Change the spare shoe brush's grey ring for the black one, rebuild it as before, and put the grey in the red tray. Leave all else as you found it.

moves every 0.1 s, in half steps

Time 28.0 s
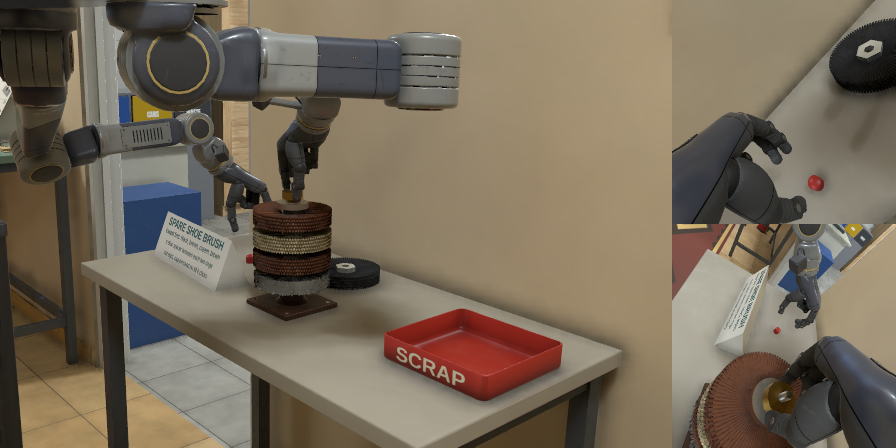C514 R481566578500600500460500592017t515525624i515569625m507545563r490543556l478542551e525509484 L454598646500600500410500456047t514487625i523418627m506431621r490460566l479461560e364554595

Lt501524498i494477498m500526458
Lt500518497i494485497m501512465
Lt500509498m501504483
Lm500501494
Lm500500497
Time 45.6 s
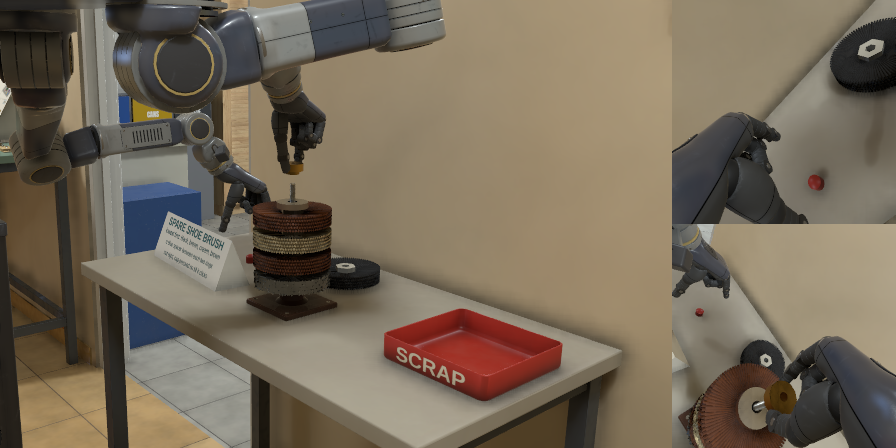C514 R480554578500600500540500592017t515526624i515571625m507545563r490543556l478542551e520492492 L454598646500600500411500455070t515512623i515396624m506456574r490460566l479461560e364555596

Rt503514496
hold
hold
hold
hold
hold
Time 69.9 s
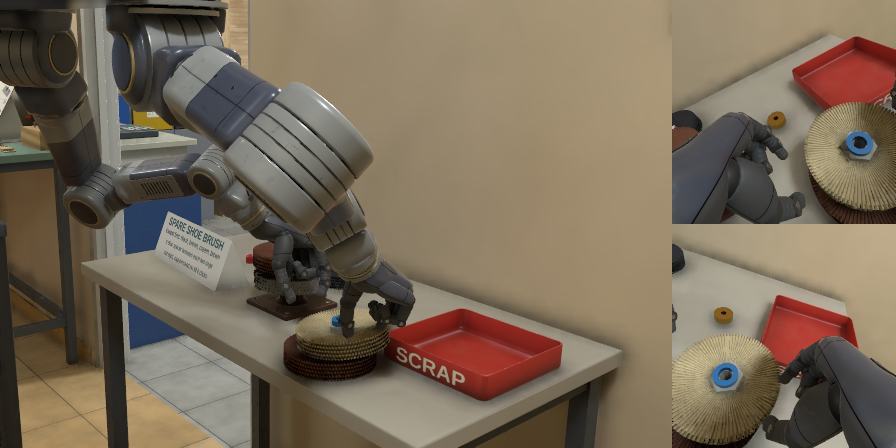C514 R510597502482594529585500553025t516519624i515574625m506543574r490541566l478539559e492523398 L487597537519594471415500447025t515481624i515425625m507457574r490460566l479461560e393570582

R430444547500494500500 L422446545500494500500e437484527
R428444551500494500500 L420446549500494500500e429478529
R429446553500494500500 L421446550500496500500e426470531
R435450563500494500500 L424452560501494502500e420462530
R446458575500494500500 L433458571499494503500
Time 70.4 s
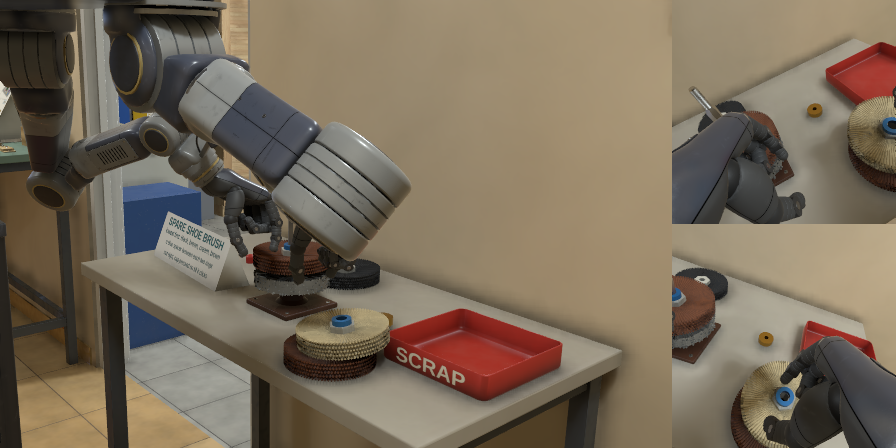C514 R492582516481594528582499558025t515519624i515574625m506543574r490541566l478539559e503534411 L467582551521594473419501442024t515481624i515426625m507457574r490460566l479461560e372563590

R466474589500492500500 L452472585499494503500
R483488600500492500500e557546635 L473488597500492500500
R503504602500492500500e544524620 L492504599500492500500
R519514602500494500500e528514601 L509514596500494500500
R529520599500494500500e520506587 L520520595500494500500
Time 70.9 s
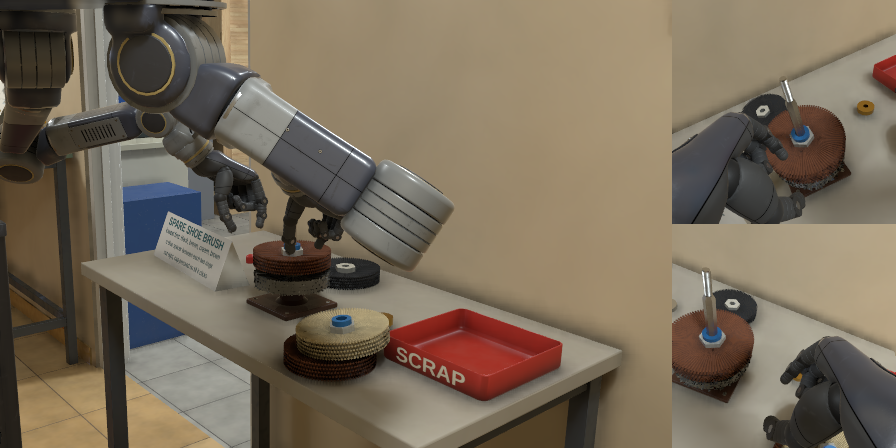C514 R488579540479594526578500563025t515519624i515574625m506543574r490541566l479539559e516545444 L461580574522594473422500437024t515481624i515426625m507457574r490460566l479461560e356553593

R532522595502494499500e514500577 L522522591500494500500
R529518578502494499500 L520518574502494499500
R520514555502496499500 L514512552502496499500
R512506528 L505506525
L501500506
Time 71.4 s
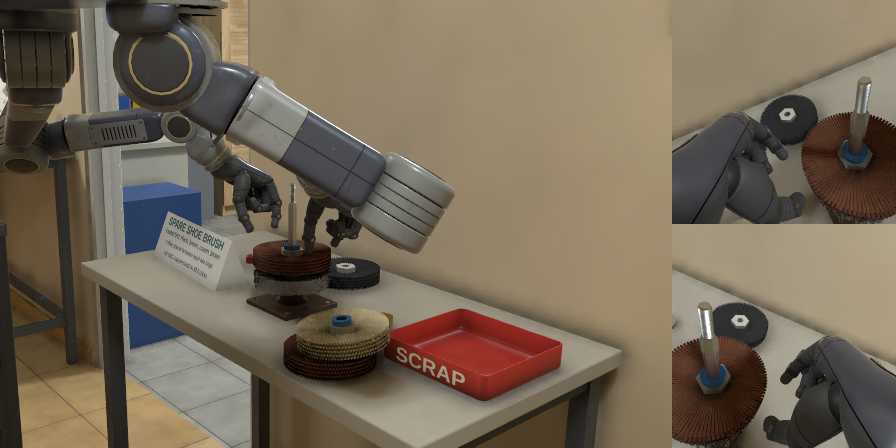C514 R495584562477594525575501566025t515519624i515574625m506543574r490541566l479539559e518545458 L466585595523594474425500434024t515481624i515426625m507457574r490460566l479461560e356550596

hold
R500500496
L498500497500498500500
hold
R499500498 L499498498
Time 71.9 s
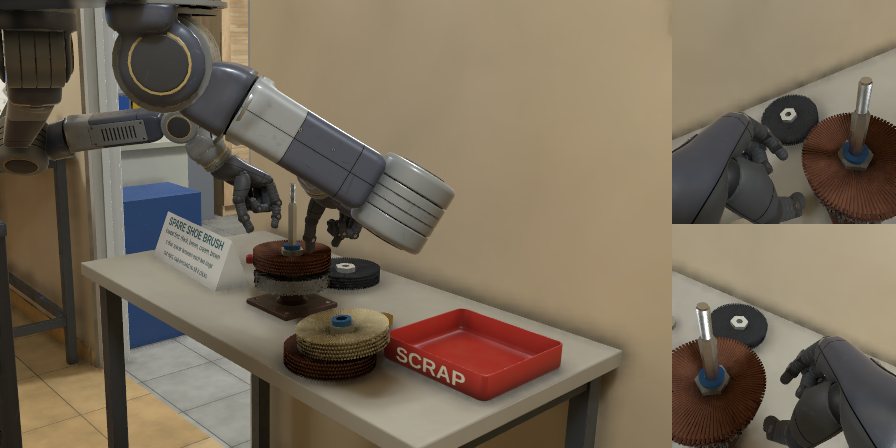C514 R495584562477594525575500566025t515519624i515574625m506543574r490541566l479539559e518545458 L466585594523594474425500433024t515481624i515426625m507457574r490460566l479461560e356550595

R501502497
hold
hold
hold
R496522500t500501500i500498500 L500522496t500499500i500501500
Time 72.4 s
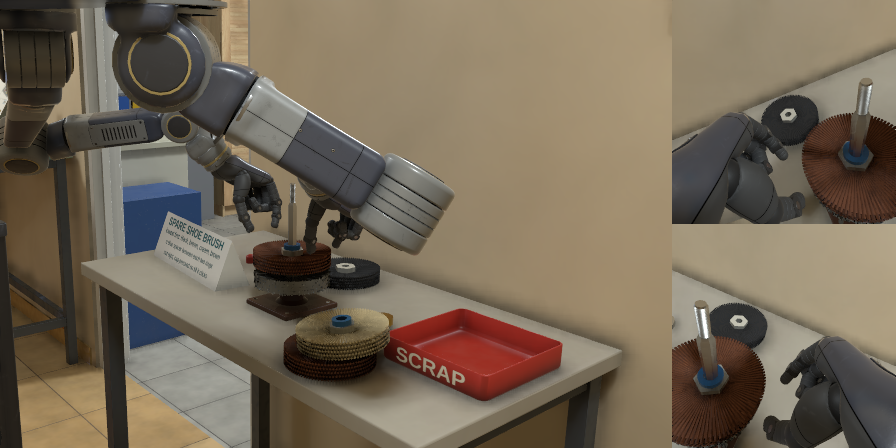C514 R496585562478594526575500566025t515519624i515574625m506543574r490541566l479539559e518545458 L466585595523594474425500433024t515481624i515426625m507457574r490460566l479461560e356550596

R493544504m500500499r500500499l500500499 L503544494m500500499r500500499l500500499
R491546508m500501500l501500500e491518508 L507546489r499500500l501500500
R486534512t500501500m500500499 L512536484i500501500r500500499l500500499
R484518516i500498500m500500501 L515520482t500498500m500500501r500500501l500500501e516512500
R483502514m500500499 L515502482t500499500m500499500r500499500l500500499
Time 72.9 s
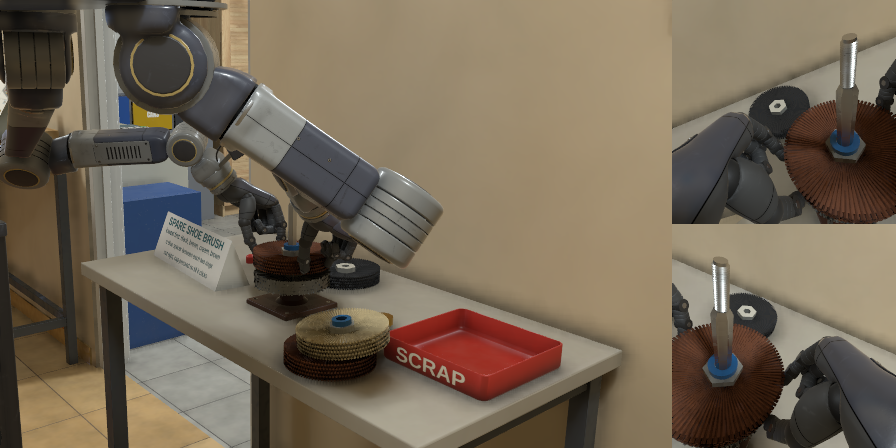C514 R493595565477594525575500566023t515521624i515572625m506543573r490541565l479539559e516550461 L469595592523594474426500433023t515480624i515427625m507457574r490460565l479461559e358556592

R489480509i501500500m500500501r500500501 L508478486i500501500m500500499
R491456505i501500500 L505456488r500500499
R490432503t503501501e516472516 L504434491t502499500
R492420502e520462519 L504420491r500500499
R492412502e521460520 L504412491
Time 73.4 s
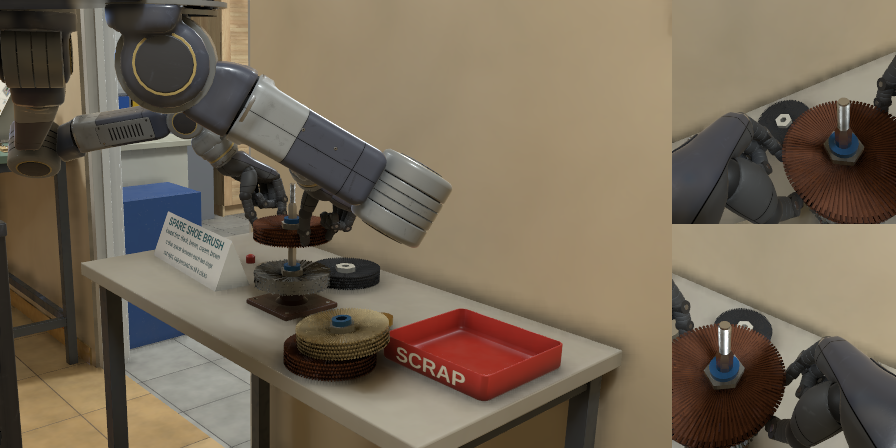C514 R493582565478594525576500566023t513520625i514573625m506543574r490541566l479539559e519545464 L469582591523594475426500433023t513480624i514428625m507457573r490460565l479461558e361552597

R493410504t504501500i502500500e520458523 L504410491
R493410504t505501500e519456526 L503410489
R492410502t505502500e517456525 L503412489
R491416501t505502500e513458523 L503418489
R494428497t505501500e510464517 L504428484
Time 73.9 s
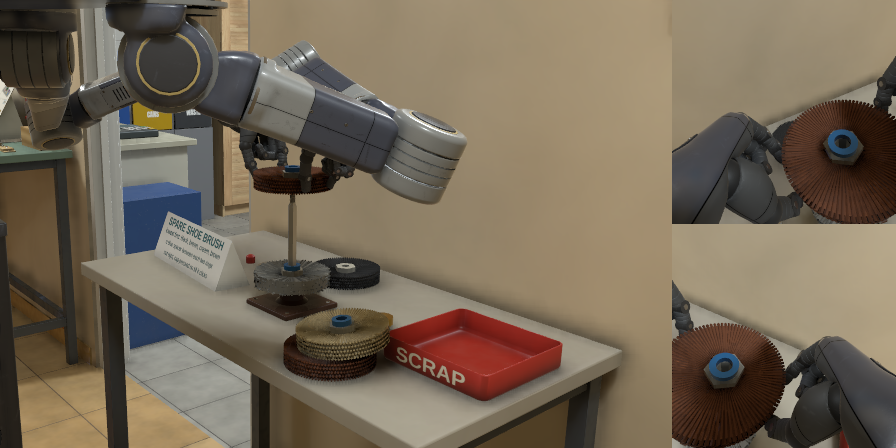C514 R493559565478594525576500566022t514521625i515573625m506543574r490541566l479539559e523533470 L469559591523594475426500432023t513480624i514427625m507457573r490459565l479461558e367540606

R496450481t505501500e509478495 L510448469499506498500
R502466464503500501500i502498501e506490474 L519468452
R512476440503504501500t505501500e504498447 L527478431499508498500
R517484421501504502500e500506424 L535484413500510500500
R522490409501504502500t506501500i502498500e491512408 L540490401498510501500
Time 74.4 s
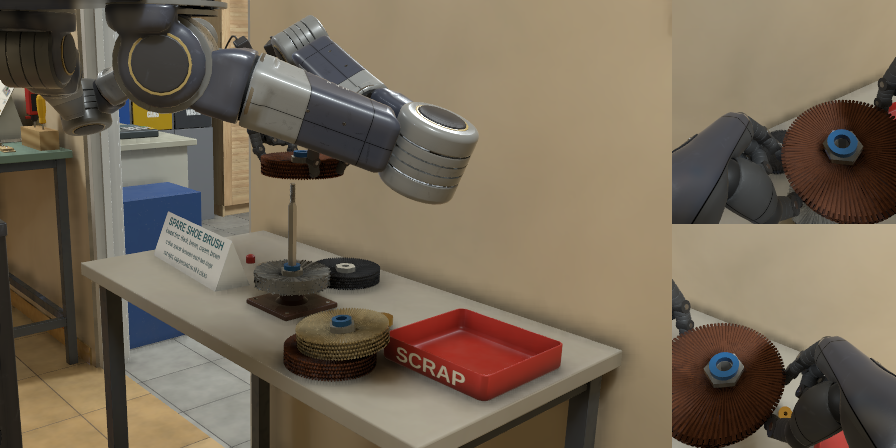C514 R497551553479594526578500563022t514521624i515573626m506543574r490541566l479539559e525531459 L474551580522594475424500435023t513480624i514427625m507457573r490459565l479461558e380534611

R524496405501504502500e481518395 L541496395497510499500
R522512406501504502500e466528388 L540512396499512498500
R520532410501506502500e448538385 L537530400499512498500
R519550420500504500500 L533550409499510498500
R515564429500502500500i502498499 L531564418499508498500e558528476
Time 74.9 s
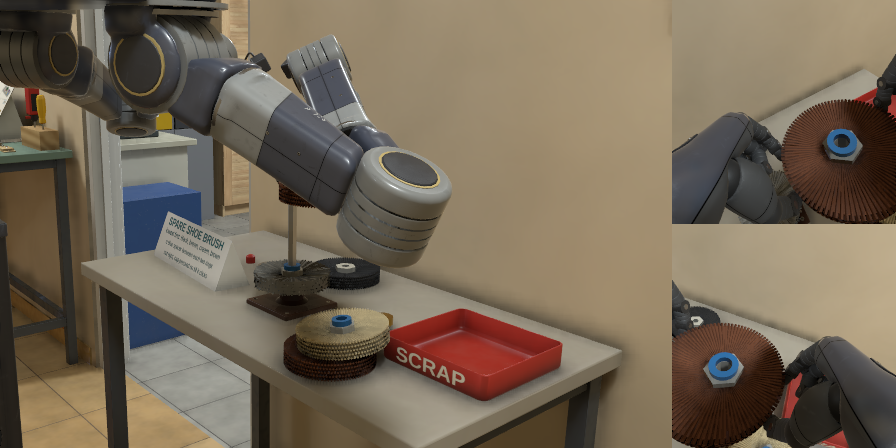C514 R505557528481594527582500558022t515521624i515573626m506543574r490541566l479539559e513539428 L485557556520594474420500441022t513479624i514426625m507457573r490459565l479461558e403534609

R511572436501504502500 L528572424496508498500e546532471
R509576439 L525576428496508498500e539538468
R508578442502502499500e393518423 L524578429499508498500e537540465
R509576444502504499500e404500433 L525578430499508498500e536540463
R508572449e430472443 L522574434497508499500e532536463
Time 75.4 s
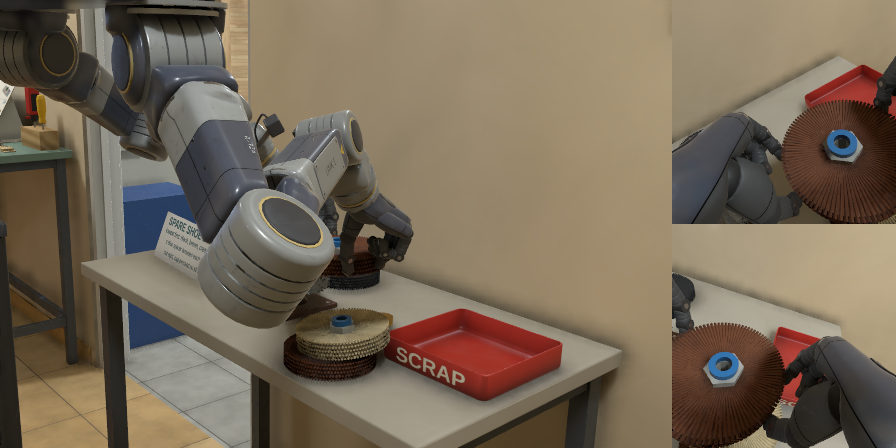C514 R511580508483594528585500553023t515521625i515573625m506543574r490541566l479539559e485546404 L493580538518594472417500445022t512479624i514426625m507457573r490459565l479461558e413544601

R506564455501502502500i501497500e461452453 L519566441497508499500e527532466
R500552472t505502499e487456470 L512552456e517524474
R495538491e505472488 L506540474
R492520502e507488496 L501520486
Rt503501500i501498500e503502501
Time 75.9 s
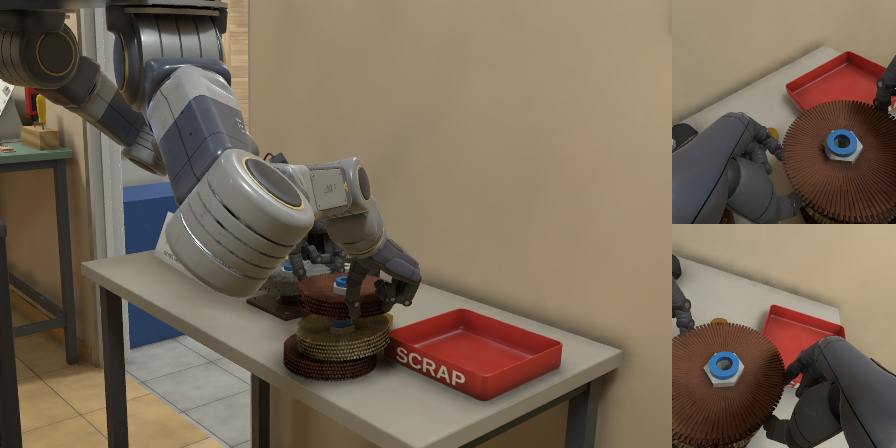C514 R513591502483594528585500552023t515520624i515572625m506543574r490541566l479539559e480537397 L495591532518594472416500446022t512479624i514426625m507457573r490459565l479461558e417549595

Rt501501500i501499500m500500499r500500499
Rt500501500l500500499
R490498506i501499500m500500499 L499500491
R488512507t501500500i501500500e508496502 L498514492
R488526507i501501500l500500501e515492503 L497528490t502501501i501500500m500500501r500500501l500500501
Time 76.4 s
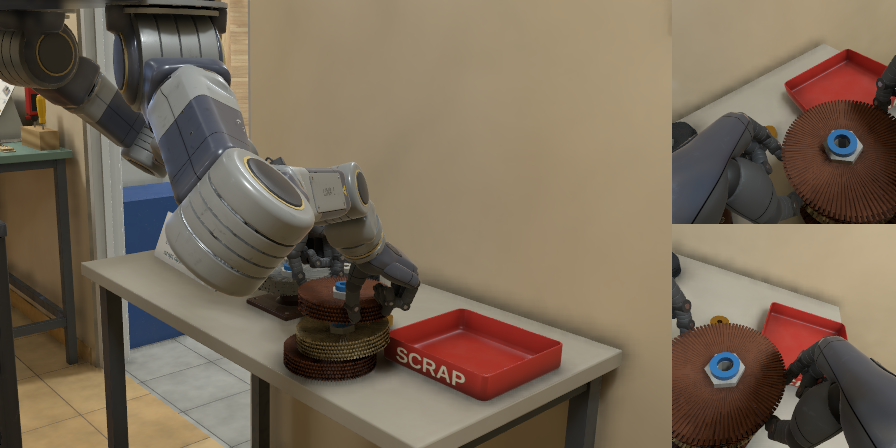C514 R513593502483594528585500552023t513521624i514573625m506543573r490540565l479539559e480536397 L495593531518594472416500446023t513479624i514426625m507457573r490459565l479461558e416550595

R488526507t502499500m500500501r500500501e514496504 L498526492
R491518505t502498501e511496503 L496520493i501499500r500500501
R496508498e512482497 L492510502t503501500
R503500489t503498501e514468492 L488500511t504501500i502500500
R505482485i501500501e513458490 L487482517
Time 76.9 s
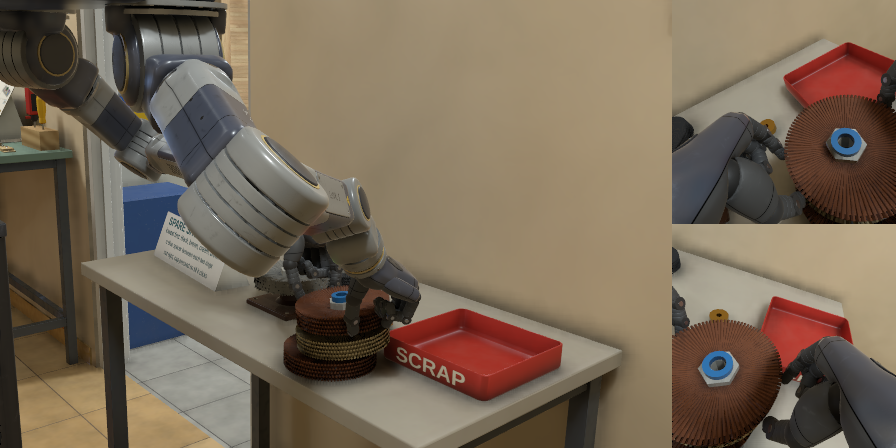C514 R514596500482594529585500552025t516519625i515574625m506543574r490540566l479539560e483532396 L493596533518594471415500447024t516481625i515425625m507457574r490460566l478461559e413552595

R503462489t500501500e510454490 L485464518t500501500
R481454504t499501500e504478495 L470454524t499500500
R457450522e514494504 L452450532i499500500
R435450540e529512518 L433450543
R421452550e538540534 L421450550
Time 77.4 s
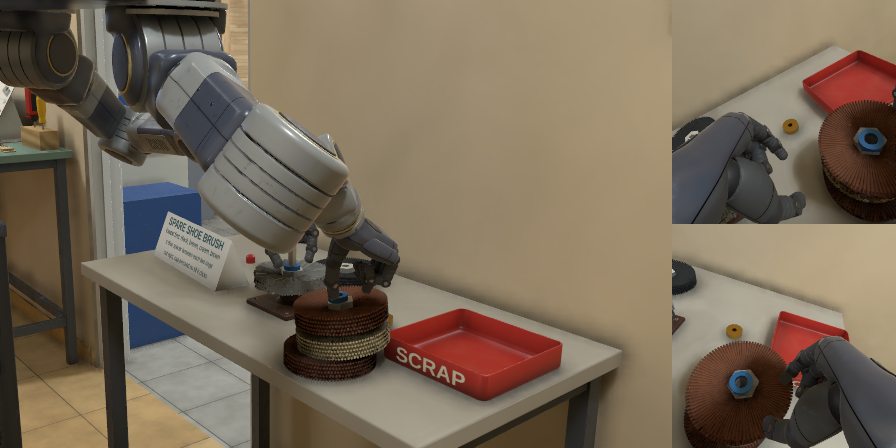C514 R504584505482594529585500553025t515519625i516574626m506543574r490540566l479539560e487527397 L481584541518594471415500447024t515481625i515426625m507457574r490459566l478461559e403546603

R416454555 L416454555
R420458558 L419460560e389456532
R432468569 L428470571e373444524
R445484580e555608648 L442484584e365438511
R467506591e528594645 L464506594e383442498
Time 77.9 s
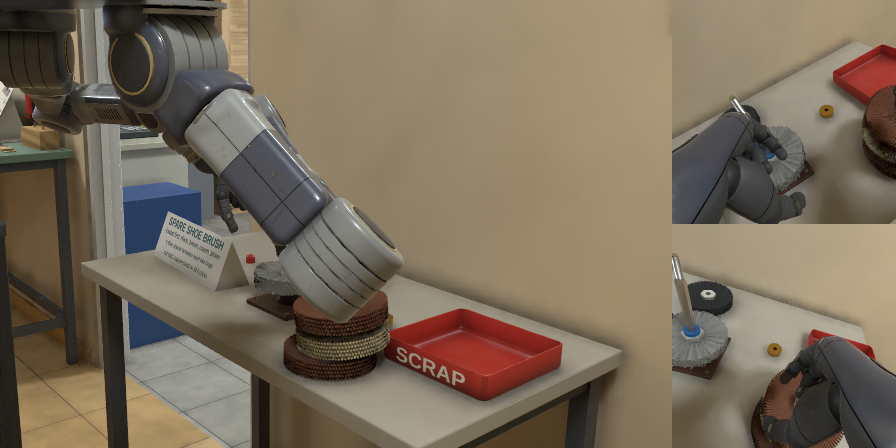C514 R486576524482594529585500553025t515519625i516574626m506543574r490540566l479539560e501551423 L463576561518594471415500447024t515481625i515426625m507457574r490460566l478461559e371534610

R486526596e514566624 L485524599e414450492
R505542592e506540594 L505540596e453466495
R519550588e502524572 L521550592e485478502
R527554586e504516563 L526552589e506484506
R527552584e503510558 L526550585502500499500e517486509
